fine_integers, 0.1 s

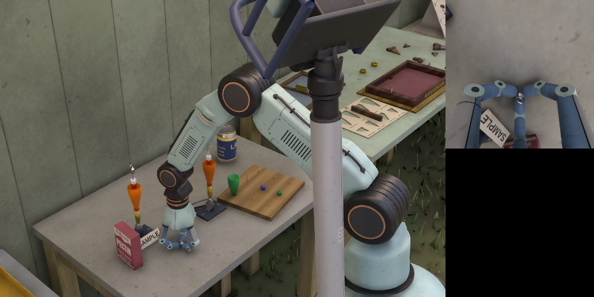R 482 152 2, 0 0 -100, -64 77 0, 12, tips 0 -14 132, 12 7 133, -11 7 133. Base. Camera -591 917 1119, 65 -56 -52, -66 -75 -2
48186,15211,203,10632,-29549,67,1172,0,-1421,13219,1242,724,13255,-1118,662,13274,0,0,0

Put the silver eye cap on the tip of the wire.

48182,15210,205,10631,-29547,67,0,0,-1021,13219,842,424,13255,-718,362,13274,9,-2,-3
